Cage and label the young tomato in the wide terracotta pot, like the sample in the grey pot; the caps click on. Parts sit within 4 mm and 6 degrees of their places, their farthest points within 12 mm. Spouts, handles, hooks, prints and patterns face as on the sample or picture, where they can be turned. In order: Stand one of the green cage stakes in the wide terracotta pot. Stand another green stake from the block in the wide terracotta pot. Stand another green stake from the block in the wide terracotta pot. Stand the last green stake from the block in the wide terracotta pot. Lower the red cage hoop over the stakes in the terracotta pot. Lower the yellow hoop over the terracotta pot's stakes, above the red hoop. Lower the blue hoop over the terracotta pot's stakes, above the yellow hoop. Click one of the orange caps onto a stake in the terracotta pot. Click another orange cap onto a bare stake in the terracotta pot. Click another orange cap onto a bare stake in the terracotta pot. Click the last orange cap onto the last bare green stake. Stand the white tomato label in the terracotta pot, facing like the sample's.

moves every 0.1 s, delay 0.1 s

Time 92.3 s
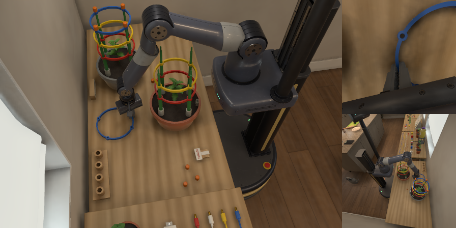C556 R447806451501600500412501453005e483671457

R501498500
R501491500
R500481500
R500473501
R501471501
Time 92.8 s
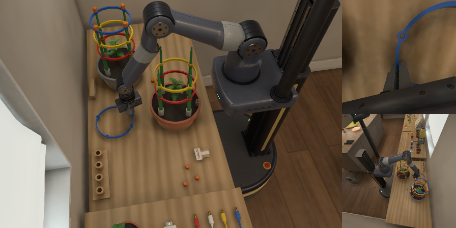C556 R447801451501600500412501453005e484668457

R501474501
R500481500
R500490500
hold
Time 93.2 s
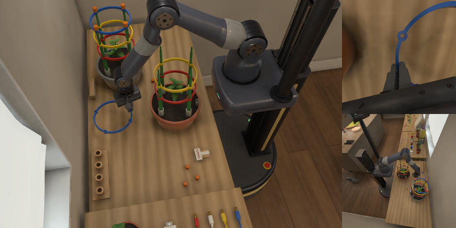C556 R447792451501600500412501453005e488660458

hold
R504486501
R506472501500502501500
R509459501500504501500
R512453502500504500500
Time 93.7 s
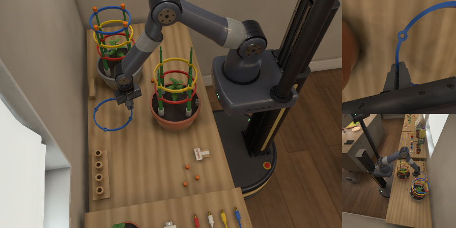C556 R448786451500600500411500454005e491654458

R513447502499505500500
R514446503499507499500
R515447503500507499500
R515447504500508500500
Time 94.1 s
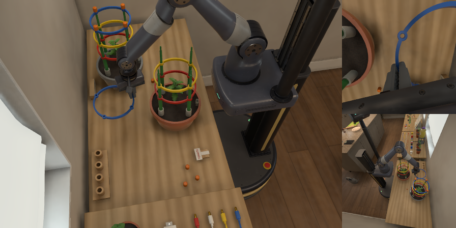C556 R453764452500600499408500461005e504638460

R514446504500509500500
R514447504500509500500
R516448504500509499500
R517448504500509500500
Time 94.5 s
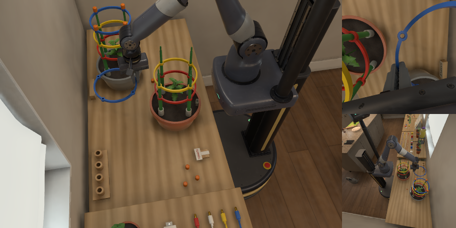C556 R459741453500600500404500473005e520624463

R518449504500509500500
R521449503500509500500
R524451503500509499500
R529454503500508499500
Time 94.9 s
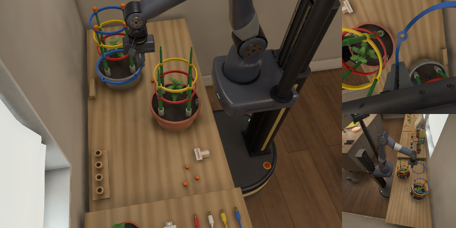C556 R467719455499600500401499487005e539615465

R534458502500506500500
R540462500500505500500
R546472498500505500500
R549482497500504500500
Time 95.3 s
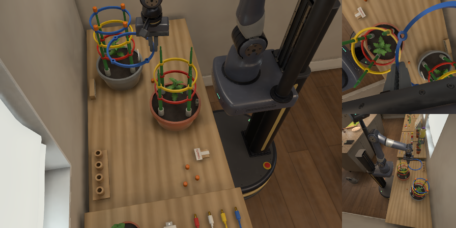C556 R482700455500600500400500497005e560611468

R552491496
R553500495499502499500
R551508494499502499500
R546512494500502499500
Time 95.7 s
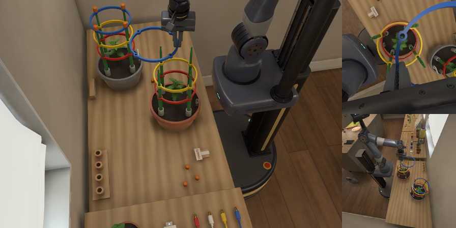C556 R504696454499600500400499502005e582612473

R534513495
R522513496500501500500
R510514498
R503513500
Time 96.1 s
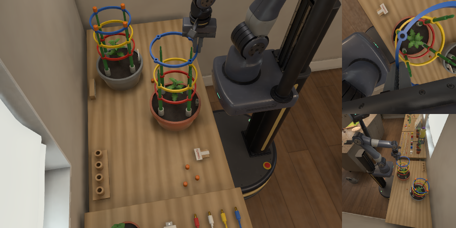C556 R519701452500600500400500504005e595615479

R500508500
hold
hold
hold
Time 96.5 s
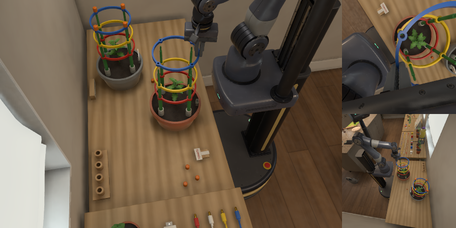C556 R520705452500600500400500504005e594615479

hold
R499500501
R498500501
hold
R499500500
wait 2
R500505499
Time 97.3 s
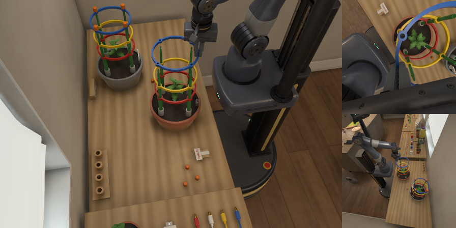C556 R520705452500600500400500504005e594614479

R501511499
R501512499
R500510500
R500508500
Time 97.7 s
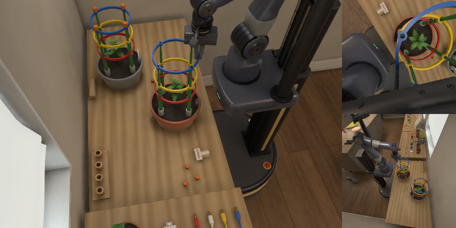C556 R520709451500600500400500504005e591614478

R500508500
R500508501
R499509501
R499510500
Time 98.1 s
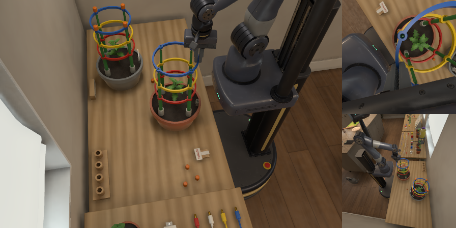C556 R520712451500600500400500504005e590613478

R500509500
hold
R500501501
hold
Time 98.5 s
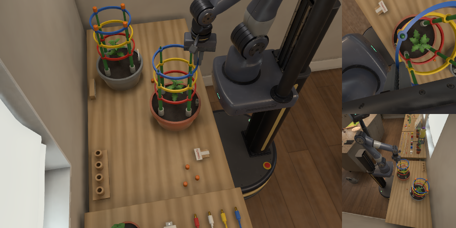C556 R520715451499600500400499504005e588613477

hold
hold
R500500500500500499510
hold
hold
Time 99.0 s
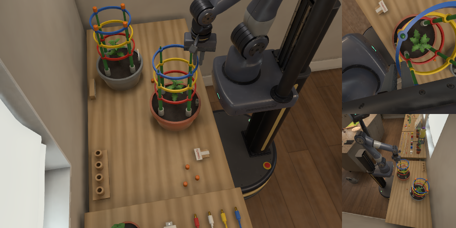C556 R520715451500600500400500504014e588613477

R500500501
R500498501499500500511
R500490501
R499482502500501500516
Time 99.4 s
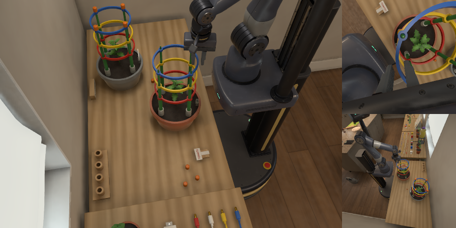C556 R520715451500600499400500504026e588613477

R496480509500503500500
R493481518498505500500
R488482529497510501500
R484483537496514501500
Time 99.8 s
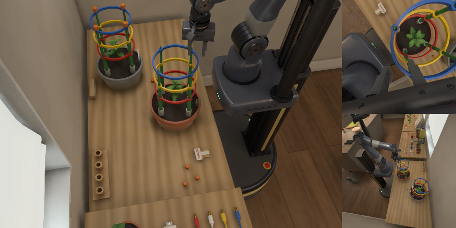C556 R518706456500600497401500510040e593614476

R482489539496516501500
R481496538496518501500
R482505535496519501500
R484512532496518502500
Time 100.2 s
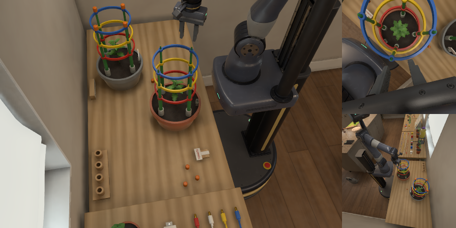C556 R510703472497600491406500535040e591613467

R485518528496518503500
R485523524496518503500
R485528522496518503500
R486532520496518504500
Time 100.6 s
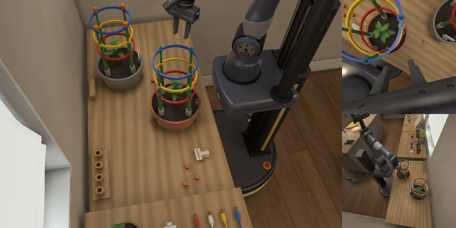C556 R503711484490598486419500559040e579611465

R487535518495518505500
R486539517495517506500
R485543515495517507500
R486547514495516507500
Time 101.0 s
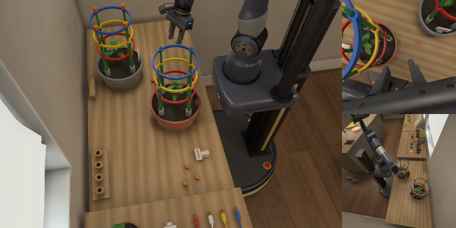C556 R497727491478596482438501578040e564611472

R486548512496515508500
R486547511497514508500
R488544509497512507500
R490539508497510507500
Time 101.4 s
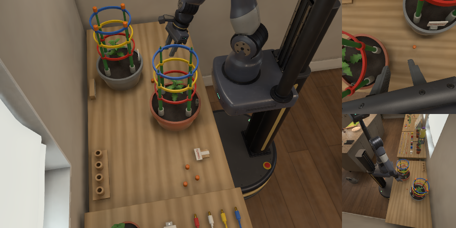C556 R491748496464592482457501590040e544615486

R490535507498509506500
R490536508499510506500
R489536508499509506500
R488537508499509506500
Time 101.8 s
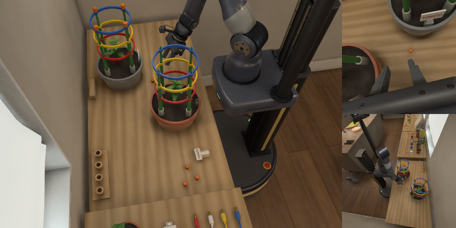C556 R487764499455588485470501595040e526627500

R485542509499511507500
R483547510499512507500
R482549511500511506500
R482544510500510506500
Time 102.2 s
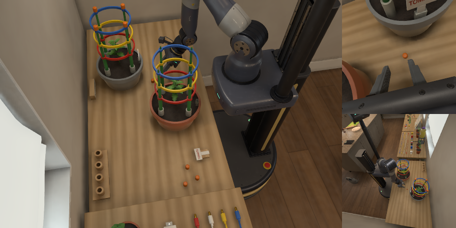C556 R481783503445583491485501599040e509647512

R485534507500508504500
R489522505500505503500
R494510502
hold
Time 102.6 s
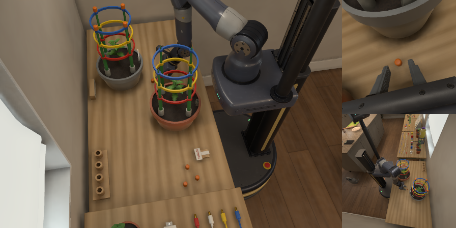C556 R475797505440580496495501600040e499666516

hold
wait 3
R501499499
hold
hold
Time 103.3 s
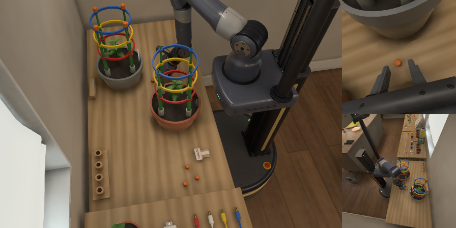C556 R474797505440580496495500600040e498666516

R499500500
R493508498
R487516496
R487518496
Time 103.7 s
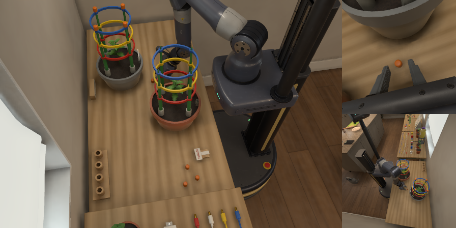C556 R473798505440580496495500600040e497668515

R490515498
R496509500500501500500
hold
hold
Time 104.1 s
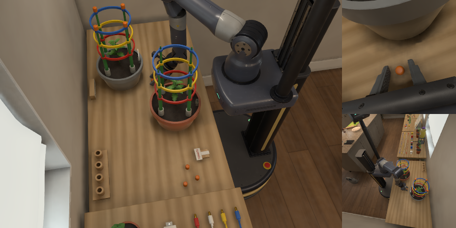C556 R469804504440580497495500600040e493674513

R500499499500500500460
hold
hold
hold
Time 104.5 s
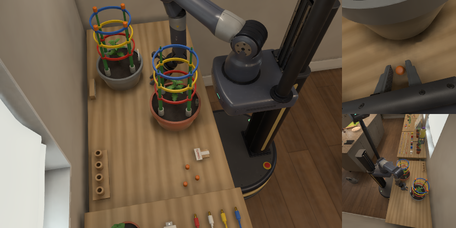C556 R469804504440580497496500600024e493674513

hold
hold
R501497500
R501487500
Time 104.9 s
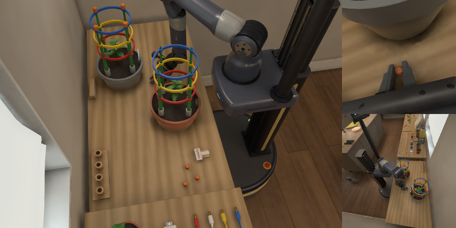C556 R469804504440580497496500600016e493674513

R501477500
R500474500
R500477500
R500486500
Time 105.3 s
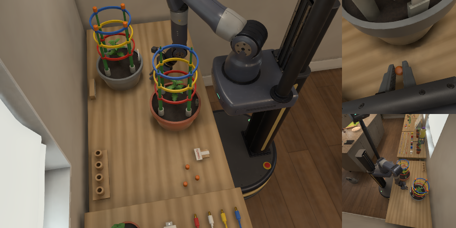C556 R469795504440580497496500600016e496666511

hold
hold
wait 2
R500489505
R498477511500501500500
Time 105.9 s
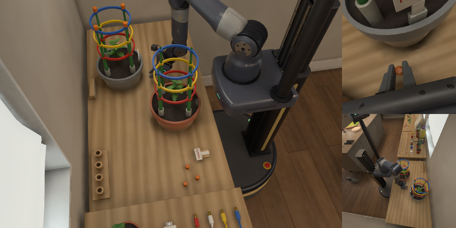C556 R469793504440580497496500600016e497662511

R496465518500502500500
R495460522500503500500
R493456524500504500500
R491456525500505500500
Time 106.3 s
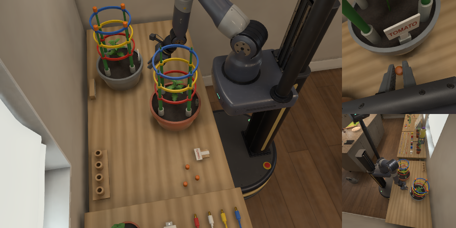C556 R467780511440580499498500600016e506649510

R490456526500505500500
R489456526500505500500
R487457526500505500500
R486458526500505500500
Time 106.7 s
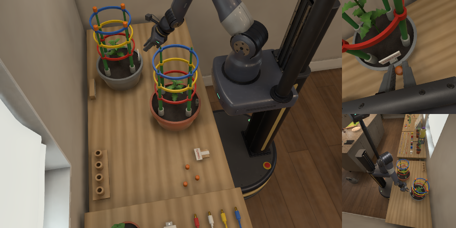C556 R462761522440580503506500600016e519634506

R485458526500505500500
R485458526500504500500
R484459526500504500500
R483460527500504499500
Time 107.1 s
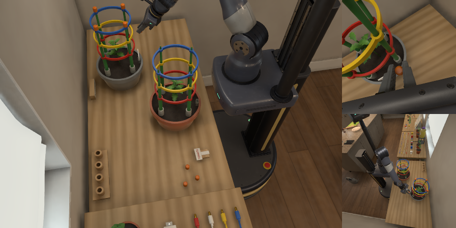C556 R455743534440580507512500599016e528626501

R483461527500504499500
R483461527500503500500
R483461527500503500500
R483461527500504500500
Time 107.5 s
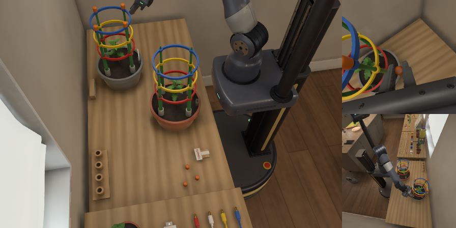C556 R447726546441580511517500598016e532624499

R483462527
R485465524500502500500
R488472519500502500500
R492481513500502501500
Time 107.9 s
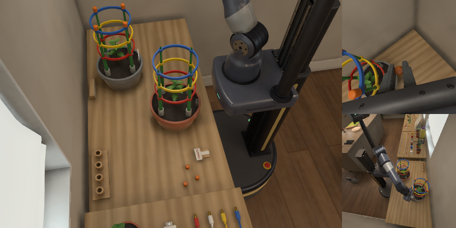C556 R439709557442580513521500598016e532624501

R496490506
hold
hold
hold
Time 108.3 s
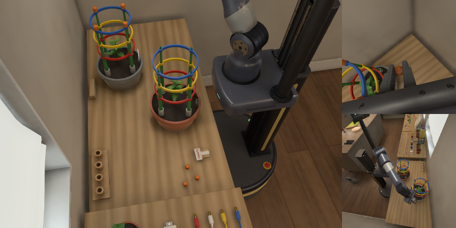C556 R437704561441580514523500597016e531625502

hold
B499501500
B496506500
B491515500
B484527500
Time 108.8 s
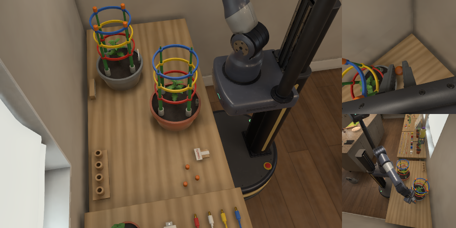C556 R438705560441580514523500597016e532625501

B477537500
B472544500
B469550501
B467553501
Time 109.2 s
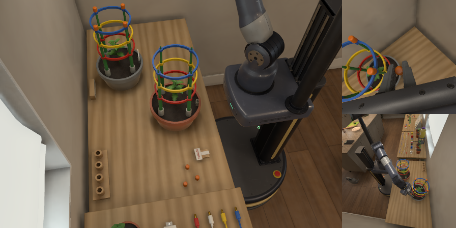C556 R451704544441580514523500597016e543625488

B467553500
B468551500
B471546501
B475541501
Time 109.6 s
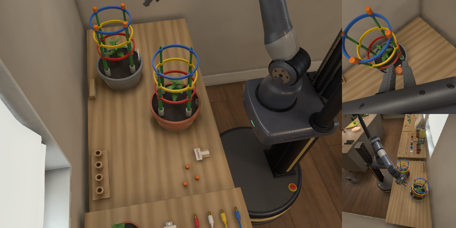C556 R469704524441580514523500597016e561625468

B480532500
B486522500
B493512500
B498507500
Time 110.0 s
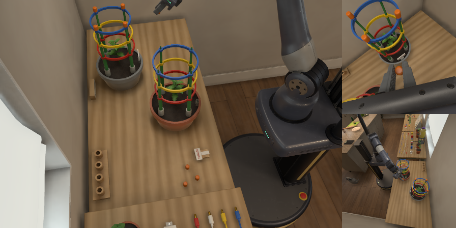C556 R479704512441580514523500597016e573625455

B498513500
B496527500
B493541500
B491552501
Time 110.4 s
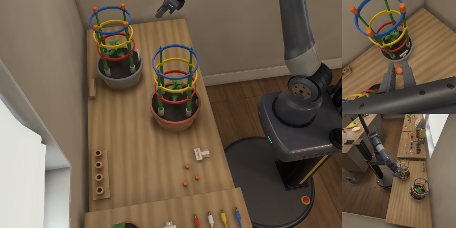C556 R481705506441580513523501597016e575625449

B490558501
B490560501
B491559501
B491555501
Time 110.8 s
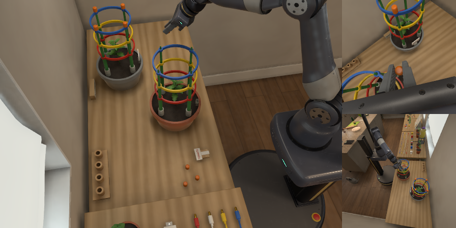C556 R490704480441580513523500597016e583625426

B492548500
B494537500
B496525500
B498511501
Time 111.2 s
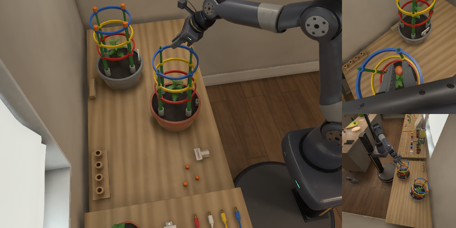C556 R496704462441580514523500597016e590625405

hold
hold
hold
hold
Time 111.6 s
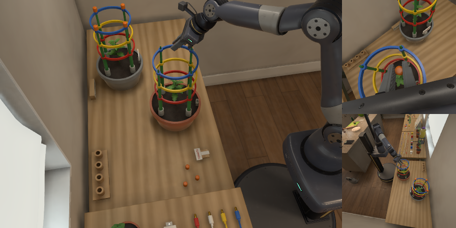C556 R496704461441580513522500597016e591625403

R498491502
R494484506
R490486510
R488493512500501500500
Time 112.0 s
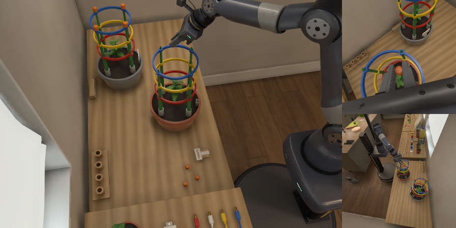C556 R494700463441580513522500597016e590625403

R490503509
R494509505
R498511502
R500509501
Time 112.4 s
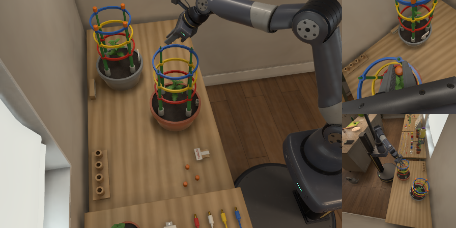C556 R490702466441580514523500597016e587629406

R501506500
hold
hold
hold
R491501501
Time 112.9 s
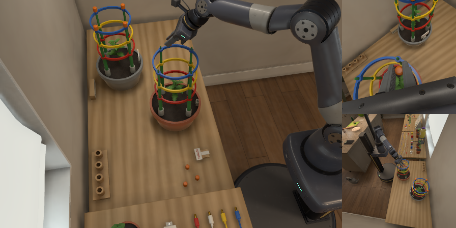C556 R490705466441580514523500597016e586630407

R482503502
R480505502
R484505502
R491507501
